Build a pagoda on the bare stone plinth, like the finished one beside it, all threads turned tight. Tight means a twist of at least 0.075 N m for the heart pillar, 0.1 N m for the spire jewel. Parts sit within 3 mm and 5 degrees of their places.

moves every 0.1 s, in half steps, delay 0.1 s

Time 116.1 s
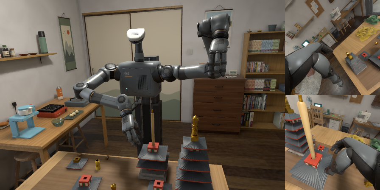C516 R485623469544589490480499402063t516506624i527586625m506586625r487542561e396575551 L572534450500600499534501594096t517513622i529394623m506393625r482393621e603547534

R388500450500496500500e459470527
R388500450500496498500r500499502e467466521
R386500450500494500500
R384504450500494500500
R390516452502496500500
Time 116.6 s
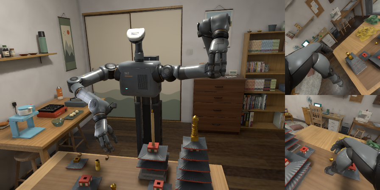C516 R458623457545589493484500401063t516507624i527586625m506586625r487540566e386566558 L572534450500600499534501594096t517513622i529394623m506393625r482393621e604547534

R398536454502496500500
R409562459500494500500
R423584465500494500500
R437594472500496500500
R463584485
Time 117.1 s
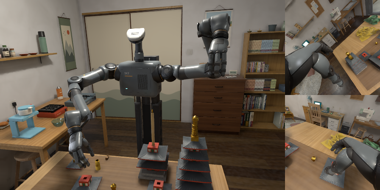C516 R428635445547588496490501401063t516507624i527586625m506586625r487540566e389567555 L572534450500600499534501594096t517513622i529394623m506393625r482393621e604547534

R484566495
R498536500
hold
R500500500500500500500
hold
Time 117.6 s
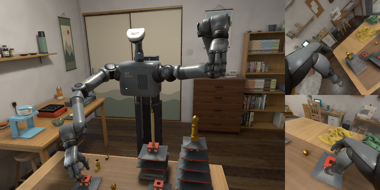C516 R423650443547588497491501400063t516507624i527586625m506586625r487540566e395576553 L572534450500600499534501594096t517513622i529394623m506393625r482393621e604547534

hold
hold
hold
R498518500498500500500t500502500i500498500m500497500
R496538500t500504500m500498500
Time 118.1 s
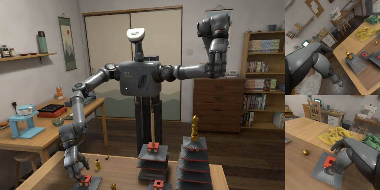C516 R423650443547588497491501400063t516507624i527586625m506586625r487540566e395576553 L572534450500600499534501594096t517513622i529394623m506393625r482393621e604547534

R498548500498500500500t501517499i499492500m500492499r500501498
R500540500t500503500i500496500m500496500r500500501
R500524500t500504500i499493500m500492500r500500501
Rt500496500m500495500
Ri500495500m500495500
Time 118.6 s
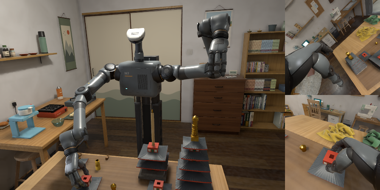C516 R423659443547588496491500400046t517515624i526578625m506578625r487540567e400583552 L572534450500600499534501594096t517513622i529394623m506393625r482393621e604547534

Ri499494500m500501500
Rt500507499i500497499m500497499r500500499
Rt500509499i500498499r500500498
Rt500510499i500497499m500495499r500500497
R500494500t501510499i500495499
R500466500t501510499i500494499m500495499r500500498e478472499
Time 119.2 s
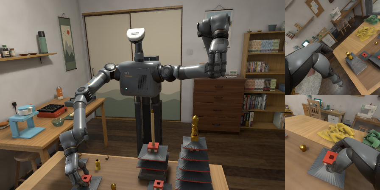C516 R423659443547588496491500400043t517515623i526575624m506575624r487540565e400583552 L572534450500600499534501594096t517513622i529394623m506393625r482393621e604547534

R504432502t501511499i499493499m500494499
R520408511t501513499r500501499
R541400521502502500500t502514498i499492499m500493498r500501499
R559398528t502515498
R571398530500502500500t502516498i499491499m500492498r500500499
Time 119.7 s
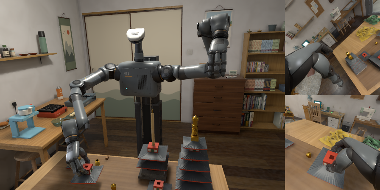C516 R427641445546589495490500400042t517516624i526574624m506574624r487541562e390570554 L572534450500600499534501594096t517513622i529394623m506393625r482393621e603547534

R577398533500504498500t501517497
R575398533t502518497i499490498m500491498r500500499
R575398535502502498500t502519497
R575398533502502500500t502520496i499489498m500490497r500500499e498456500
R575400533500502500500t502522496e502452496
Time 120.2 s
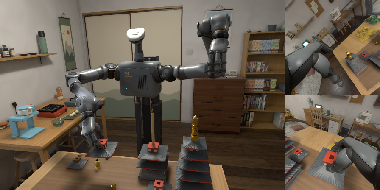C516 R447614453546588494487500401041t517516624i526573625m506574624r487541561e384558558 L572534450500600499534501594096t517513622i529394623m506393625r482393621e604547534

R575400533500502500500e508450492
R575398533502502500500t502524495i499488497m500489496
R575398533502502500500
R575400533500504500500t503526494i499487497m500488496r500501499
R575400533e529450483
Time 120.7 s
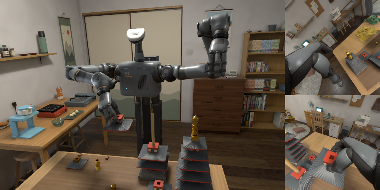C516 R465589460546589493485500401041t517516624i526573625m506573624r487541561e387545556 L572534450500600499534501594096t517513622i529394623m506393625r482393621e604547534

R579402531500502500500t503528493i499486497m500487496e539446479
R585410527502502500500e549450474
R601436518502504500500t503529493i499485497r500500499e565460464
R612462506500504500500t503530492i499484496m500486495e582470457
R598496499500504500500e573488463
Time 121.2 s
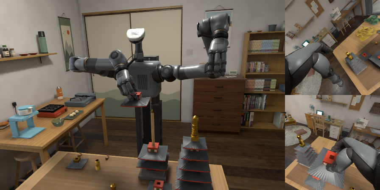C516 R490562468546589492481500402040t517517623i526573625m506573624r487542559e399532549 L572534450500600499534501594096t517513622i529394623m506393625r482393621e603547534

R572518497t503532491i499483496m500485495r500500499e555502472
R536534497t503533491m500484495r500501498e529512483
R508538500t503531492m500485495e506516492
R496526502t503530492i499484496
Rt503528493i499485496m500486495
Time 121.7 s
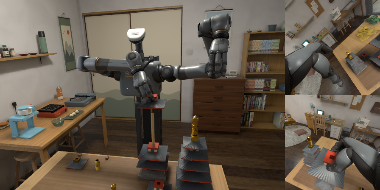C516 R507566467545589491479501402040t516517624i526573625m506573624r486543557e411533542 L572534450500600499534501594096t517513622i529394623m506393625r482393621e604547534

Rt503527494i499486497m500487496
Rt503526494
Ri499487497
Rm500488496
hold
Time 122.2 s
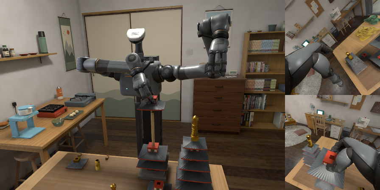C516 R506568467546589491479500402040t516517624i526573625m506573624r486543557e411533542 L572534450500600499534501594096t517513622i529394623m506393625r482393621e604547534

hold
hold
hold
R500512498498502502500
R500526496496502504500
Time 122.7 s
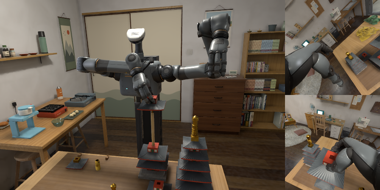C516 R506568467545589491479500402040t517517624i526573625m506573624r486543557e411533542 L572534450500600499534501594096t517513622i529394623m506393625r482393621e604547534

R500540498
R500550500
R500564500
R500574500e500530494
R500590500
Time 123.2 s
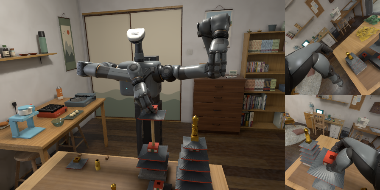C516 R506582467544589489479498402040t517517624i526573625m506573624r486543557e411539541 L572534450500600499534501594096t517513622i529394623m506393625r482393621e604547534

R500602500
R498610500e502560494
R498608500e506558494
R500596500e506554498
R500580500e506548500
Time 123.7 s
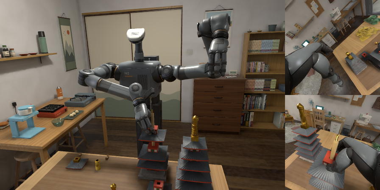C516 R506610467544589489479499402040t517517624i526573625m506573624r486543557e411553539 L572534450500600499534501594096t517513622i529394623m506393625r482393621e604547534

R498556500e508534498
R500534500
R500516500
hold
hold
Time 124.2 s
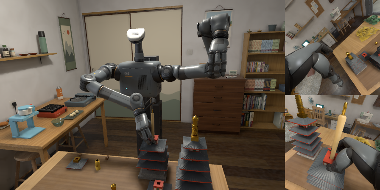C516 R506621467544589489479498402040t517517624i526573625m506573624r486543557e413561539 L572534450500600499534501594096t517513622i529394623m506393625r482393621e604547534

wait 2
Rt502514498i499493499m500493498
Rt500499500i500499500m500499500
Ri500501500m500501500
R498496500t500499500i500502500m500502500
R480478505t500499500i500502500m500503500
R456458512t500498500i500503500m500503500
R423450521500498502500t500494500i501507500m500507500r500499503e429460530
R401450531500494504500t500496500r500499505e410452545
